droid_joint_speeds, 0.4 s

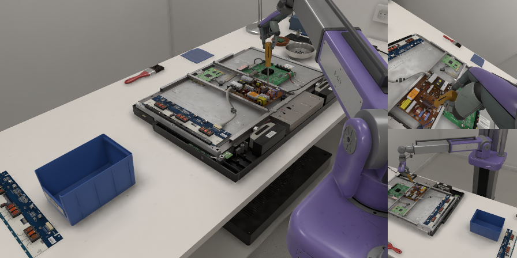R joints 44 95 291 24 -87 -42, 658 -474 1046, -25 20 -95, 97 6 -25, 2, tips 15 30 122, 16 62 122, 7 32 70, -8 29 64, -17 30 57. Torso joints 689. Camera -45 626 1596, 57 -56 -59, -71 -70 -2

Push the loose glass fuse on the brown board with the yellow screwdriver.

[0.00, -0.01, -0.007, 0.00, 0.00, 0.00, 1.00, 0.000, 0.000, 0.000, 0.000, 0.000, 0.000, 0.000, 0.000, 0.000, 0.000, 0.000, 0.000, 0.000, 0.000, 0.000, 0.000]
